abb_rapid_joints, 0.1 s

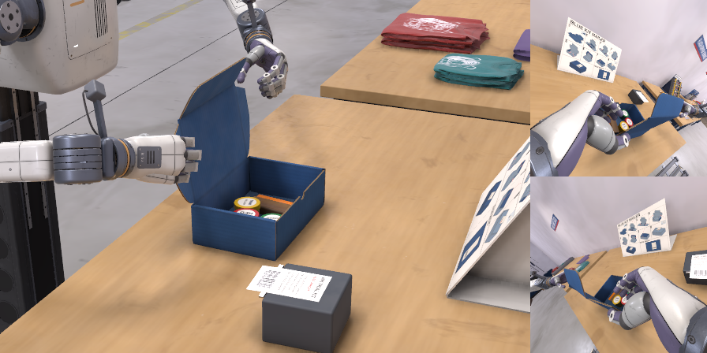R joints 7 64 -5 100 132 -64 4, 458 -271 1022, -32 88 -35, 94 35 0, 32, tips 15 24 124, 21 70 125, 4 70 126, -12 70 122, -27 72 109. L joints 56 80 -79 129 141 -7 6, 430 131 1017, -11 -93 -34, -99 11 0, 34, tips 15 -22 124, 21 -71 125, 4 -71 125, -12 -72 122, -28 -73 109. Torso joints 694. Base. Camera 1136 -1451 1571, -36 84 -41, 92 39 0
T_ROB_R: MoveAbsJ [7.3,63.6,-4.9,100.2,132.2,-63.9,4.2], vmax, fine, tool0;
T_ROB_R: g_MoveTo 31.6;
T_ROB_R: Set_thumb [15.1,23.7,124.2];
T_ROB_R: Set_index [21.3,70.2,125.5];
T_ROB_R: Set_middle [3.7,70.4,125.6];
T_ROB_R: Set_ring [-12.5,70.5,121.6];
T_ROB_R: Set_little [-26.9,71.9,109.0];
T_ROB_L: MoveAbsJ [55.6,79.9,-78.7,128.8,140.9,-7.3,5.9], vmax, fine, tool0;
T_ROB_L: g_MoveTo 34.2;
T_ROB_L: Set_thumb [15.3,-21.7,124.0];
T_ROB_L: Set_index [21.0,-70.7,125.2];
T_ROB_L: Set_middle [4.3,-71.3,124.9];
T_ROB_L: Set_ring [-12.3,-71.5,121.8];
T_ROB_L: Set_little [-27.7,-73.5,109.5];
Set_torso [693.6];
Set_base [0.0,0.0,0.0];

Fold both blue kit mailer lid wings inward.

T_ROB_R: MoveAbsJ [5.5,62.4,-6.0,104.5,130.0,-60.2,5.3], vmax, fine, tool0;
T_ROB_R: g_MoveTo 31.4;
T_ROB_R: Set_thumb [14.8,23.1,124.3];
T_ROB_R: Set_index [21.3,70.0,125.4];
T_ROB_R: Set_middle [3.7,70.4,125.8];
T_ROB_R: Set_ring [-12.5,70.9,121.7];
T_ROB_R: Set_little [-27.0,72.0,108.9];
T_ROB_L: MoveAbsJ [70.2,75.4,-96.6,129.9,131.9,0.1,14.8], vmax, fine, tool0;
T_ROB_L: g_MoveTo 31.8;
T_ROB_L: Set_thumb [15.3,-26.8,124.0];
T_ROB_L: Set_index [21.0,-68.7,125.1];
T_ROB_L: Set_middle [4.3,-70.2,124.9];
T_ROB_L: Set_ring [-12.4,-70.9,121.8];
T_ROB_L: Set_little [-28.0,-72.5,109.5];
